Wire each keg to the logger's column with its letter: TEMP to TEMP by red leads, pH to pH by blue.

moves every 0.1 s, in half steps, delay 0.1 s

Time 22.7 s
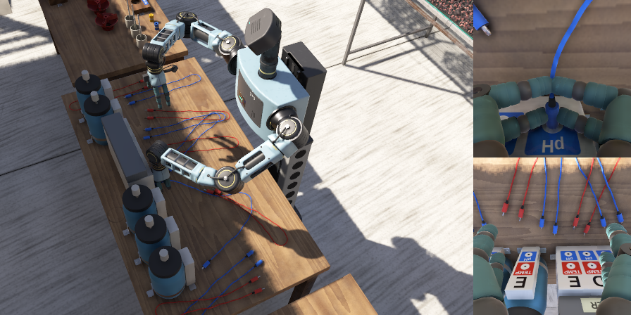C553 R439843590501600500545500411112t519434631i519566631m481566631r481434631e465807660 L446895512497600498544500410000t519505607i519495607m481489607r481511607e516833479

L506498500
hold
hold
L503500499t500490491i500515485m500517485r500483485
L501500498t500500497i500504494m500507494r500492494
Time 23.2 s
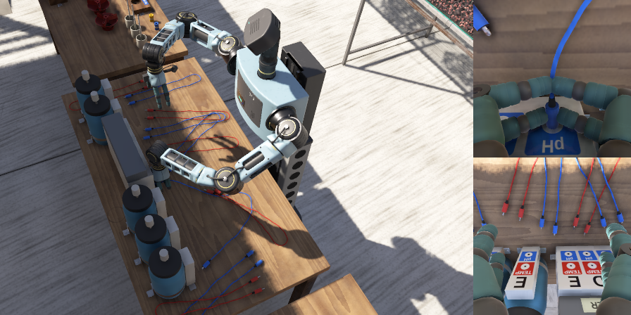C553 R439843591501600500545500411112t519434631i519566631m481566631r481434631e465807660 L446895512498600499544500410000t519505607i519495607m481489607r481511607e516833479

Lt500512501i500490500m500495500r500505500
Lt500516502i500485502m500490502r500509502
L503498499t500516503i500483503m500489502r500510502
L504492501t500509501i500489502m500491502r500508502
L515468506t500503501i500496501m500496501r500504501
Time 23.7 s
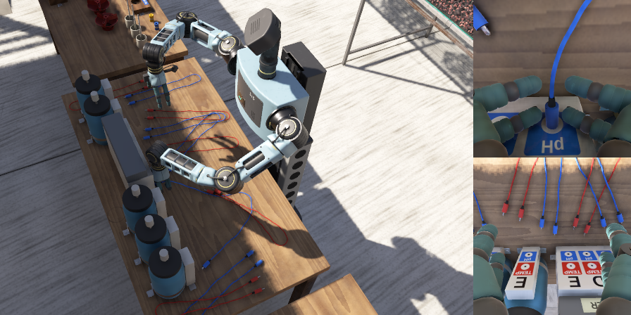C553 R439843591501600500545500411112t519434631i519566631m481566631r481434631e465807660 L446895512498600499544500410026t519522609i519479609m481479609r481521609e516833479

L529446509t500499500m500499500r500501500
L558438505500498500500m500501500
L584446494500494500500
L602466464500492500500r500499500
L606484436501490498500e582502414
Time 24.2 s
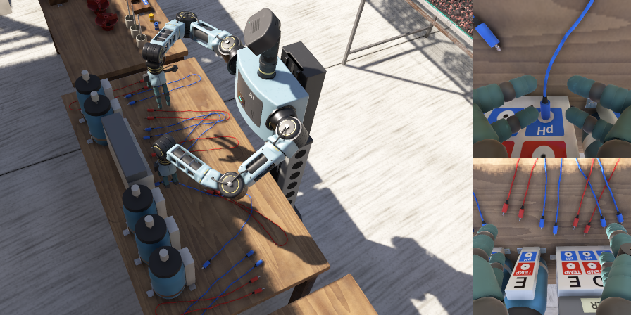C553 R439843591501600500545500411112t519434631i519566631m481566631r481434631e465807660 L457885512497600498546500411026t519521609i519479609m481479609r481522609e522833469

L602498413501488496500e593496414
L598504400501486496500
L592506394501486496500
L587506390501486496500
L580504385501486498500
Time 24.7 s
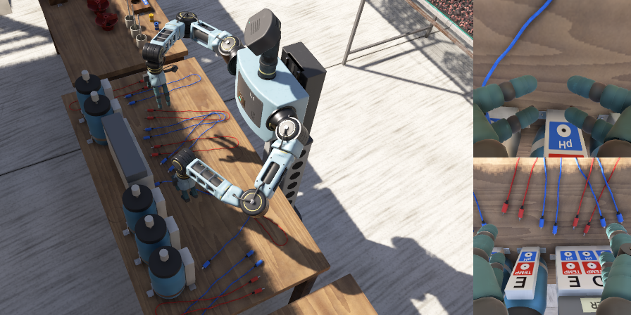C553 R439843591501600500545500411112t519434631i519566631m481566631r481434631e465807660 L476886492498600499554500416026t519521609i519479609m481479609r481521609e542831453

L577504382501484498500
L572502380501484498500
L566502378501486498500
L559504375501486498500
L555506373499486497500
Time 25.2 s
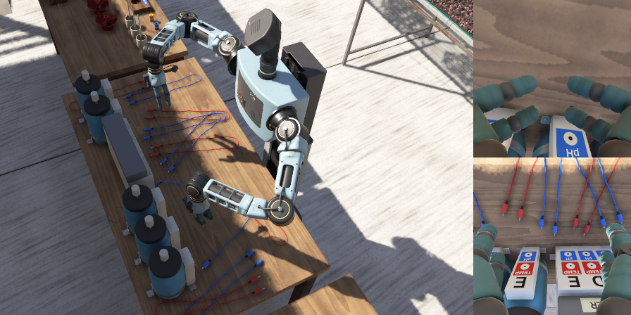C553 R440843590501600500545500411112t519434631i519566631m481566631r481434631e465807660 L489886468499600500562501421026t519521609i519479609m481479609r481521609e563825444

L551510372499488497500
L547514372499488497500
L542520373
L537526381500494500500
L530534404
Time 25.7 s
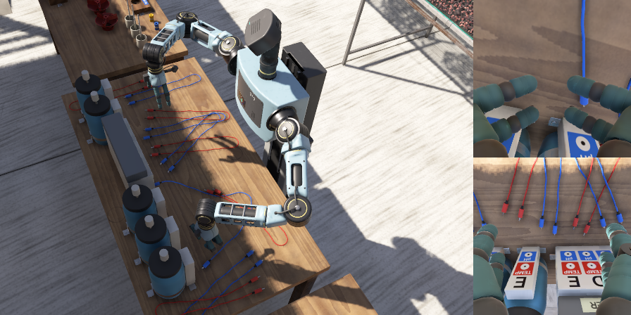C553 R440843590500600500545500411112t519434631i519566631m481566631r481434631e465807660 L498890443500600501567500426026t519521609i519479609m481479609r481521609e573820443

L523538429
L515530461
hold
hold
hold
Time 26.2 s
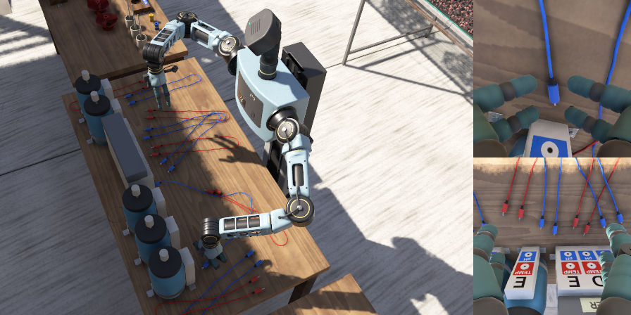C553 R440843590500600500545500411112t519434631i519566631m481566631r481434631e465807660 L501895433500600501568501426026t519521609i519479609m481479609r481521609e574820443

hold
L499520502498490499500t500498499i500503499m500503499r500497499
L497542501498482499500t500495497i500508496m500508496r500492496
L499554502498478499500t500497498i500504498m500504498r500496498
L500552500500480500500t500494497i500509495m500508495r500491495
L502542501t500501502i500497502m500498502r500503502
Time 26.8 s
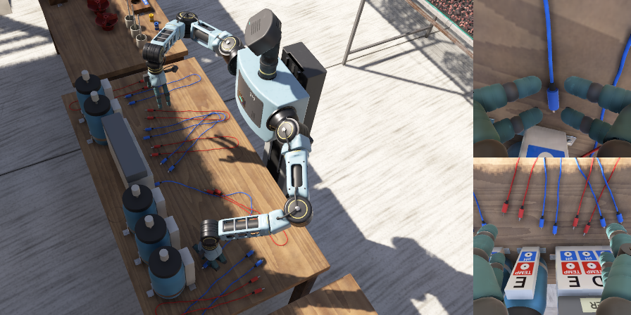C553 R440843590500600500545500411112t519434631i519566631m481566631r481434631e465807660 L500901433500600500574500433017t519517607i519484607m481484607r481516607e572823444

L502530501t500502502
L501518503i500495503
Lm500497502
hold
Lt500501501i500498501
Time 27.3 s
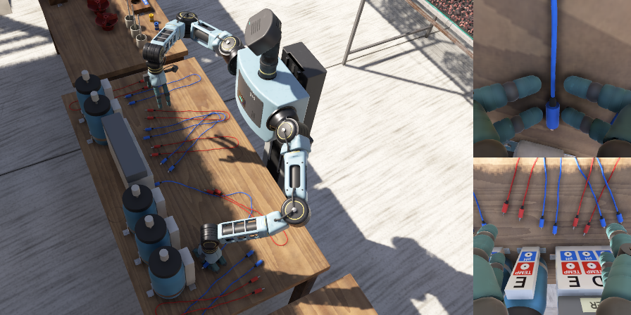C553 R440843591500600500545500411112t519434631i519566631m481566631r481434631e465807660 L500906433500600500577500436019t519518608i519483608m481483608r481518608e571825444

Lm500498501r500502501
hold
L504502501i500498502m500497502r500502502
L504500501t500502502
L506498502i500498502r500502502
L509498505i500498502
L509502505i500498501r500502501
L509506505
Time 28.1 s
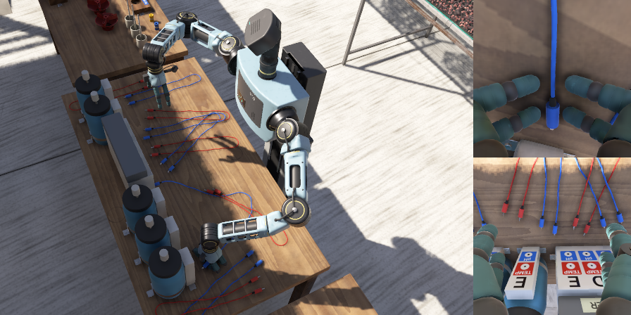C553 R439843590500600500545500411112t519434631i519566631m481566631r481434631e465807660 L500906434500600500577500436022t519519610i519481610m481480610r481519610e572824444

hold
L505508504500500500500
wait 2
Lt500495500i500505500m500505500r500495500
hold
Lt500495500i500505500m500505500r500495500
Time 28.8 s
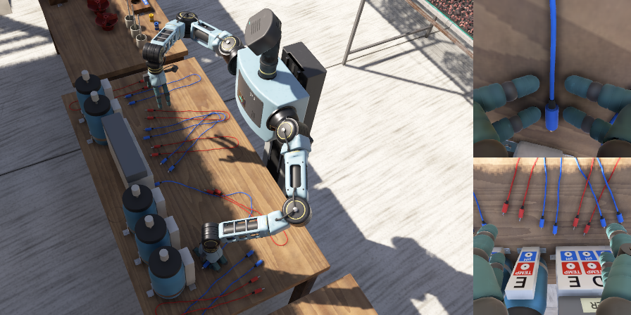C553 R440843591500600500545500411112t519434631i519566631m481566631r481434631e465807660 L501906434500600500577500436016t519516609i519483609m481483609r481517609e572824444

Lt500495500i500505500m500505500r500495500
Lt500495500i500505500m500505500r500495500
hold
Lt500496501i500504501m500499501r500501501
Lt500496500i500504500
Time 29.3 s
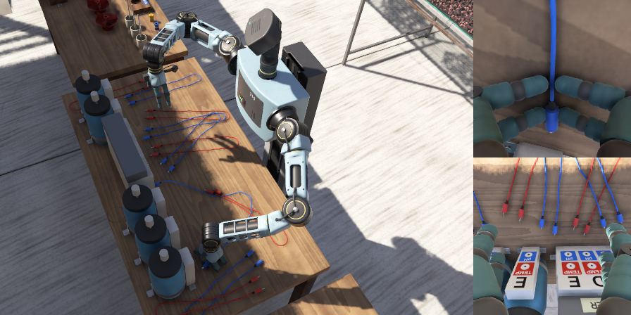C553 R440843591500600500545500411112t519434631i519566631m481566631r481434631e465807660 L501906434500600500577500436004t519509609i519490609m481487609r481513609e572824444

Lt500495500i500504500
Lt500495500i500505500
hold
Lt500498498i500504498m500504498r500496498
L502506501t500493493i500512490m500513491r500487491
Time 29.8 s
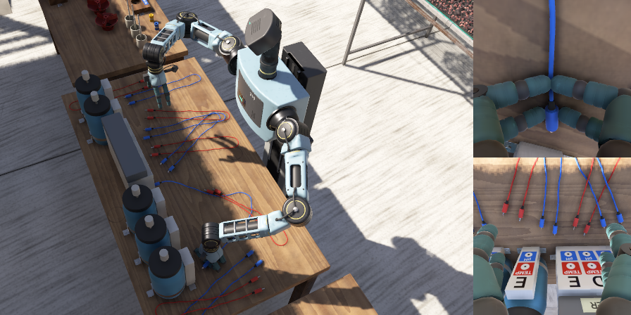C553 R440843591500600500545500411112t519434631i519566631m481566631r481434631e465807660 L501906434500600500577500436000t519506609i519492609m481486609r481514609e572824444

Lt500488488i500518482m500520483r500480483
L501500503t500487488i500520481m500520482r500480482
L495480518499506502500
L488458536499514502500i500518483
L477444566497530501500e494482493
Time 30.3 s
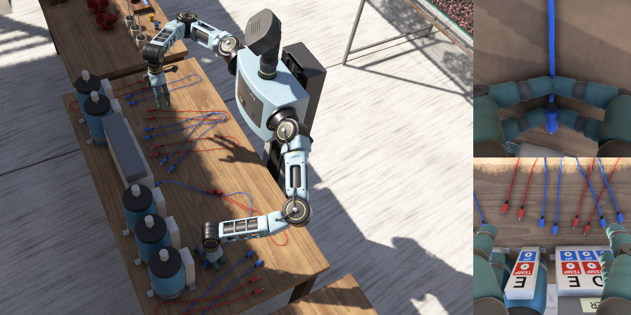C553 R440843590500600500545500411112t519434631i519566631m481566631r481434631e465807660 L500904436499600500575500434000t519505607i519494607m481488607r481511607e573824444

L466444590497544501500
L456454605497552503500
L447468604497552503500
L444484584499540504500
L448496557499526502500
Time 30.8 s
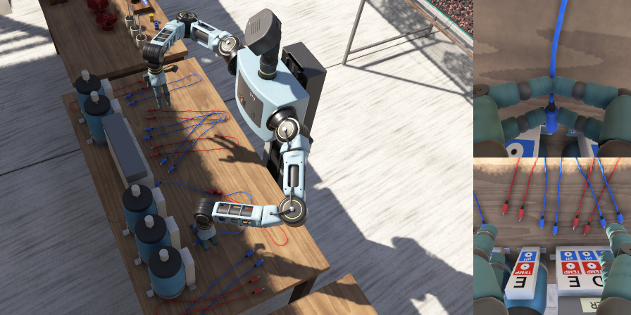C553 R440843591500600500545500411112t519434631i519566631m481566631r481434631e465807660 L491896454497600498551499414000t519505607i519494607m481488607r481511607e567824444

L464502531
L482502514
L493500506
hold
hold
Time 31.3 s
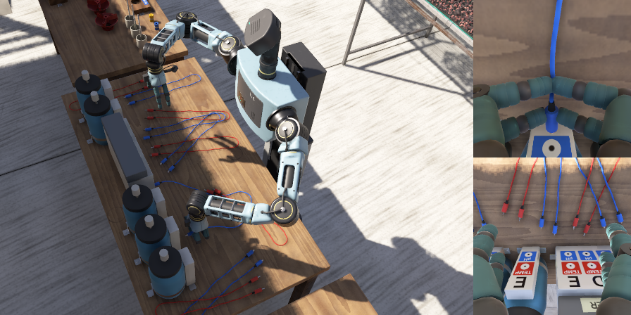C553 R440843590500600500545500411112t519434631i519566631m481566631r481434631e465807660 L487896459497600498546500411000t519505607i519494607m481488607r481511607e562826445

hold
L486498491
L470498482503502499500
L463496479
L466498483501502498500
L473498486
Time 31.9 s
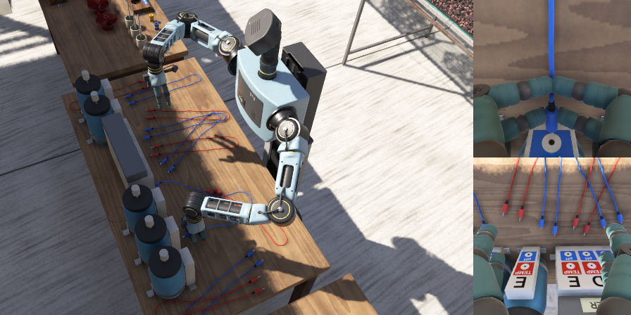C553 R440843590500600500545500411112t519434631i519566631m481566631r481434631e465807660 L482896456498600499545500411000t519505607i519494607m481488607r481511607e558827446

L481498488
L483498489500500500500
L483498489
L477498487
L473500486
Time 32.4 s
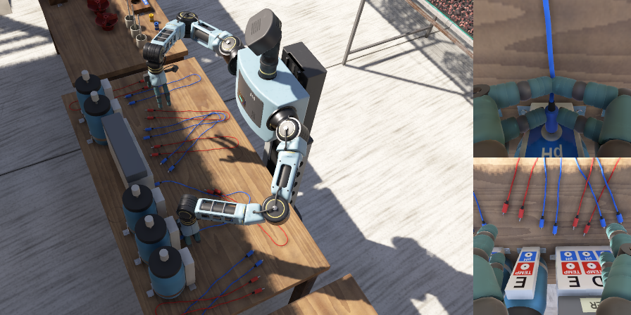C553 R440843591500600500545500411112t519434631i519566631m481566631r481434631e465807660 L479896454498600499545500411000t519505607i519494607m481488607r481511607e554828447

L475500486
hold
L493500495
L504500501
L506500502
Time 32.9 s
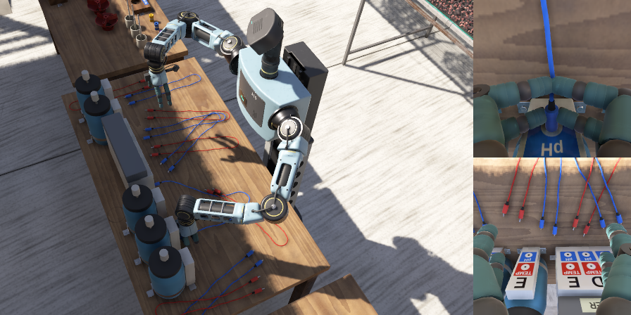C553 R440843591500600500545500411112t519434631i519566631m481566631r481434631e465807660 L477896454497600499545500411000t519505607i519494607m481488607r481511607e553828447

hold
hold
hold
hold
hold
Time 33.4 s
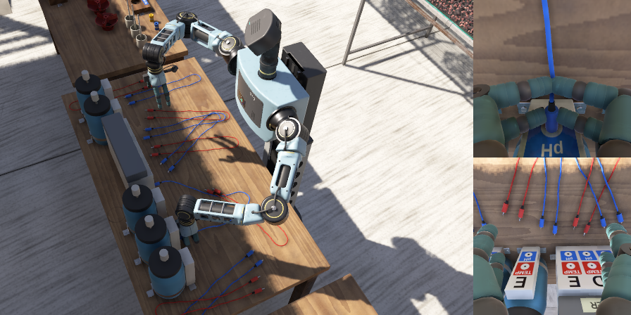C553 R439843591500600500545500411112t519434631i519566631m481566631r481434631e465807660 L478896454498600499545500411000t519505607i519494607m481488607r481511607e554828447

L491500496
L482500491
L480500490
L481500488
hold
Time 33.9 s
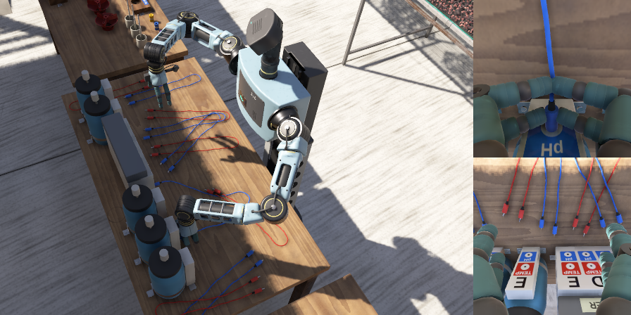C553 R441843591500600500545500411112t519434631i519566631m481566631r481434631e465807660 L477896453498600499545500411000t519505607i519494607m481488607r481511607e553828448

L485500490
L493500495
L502500501
L502500501
hold
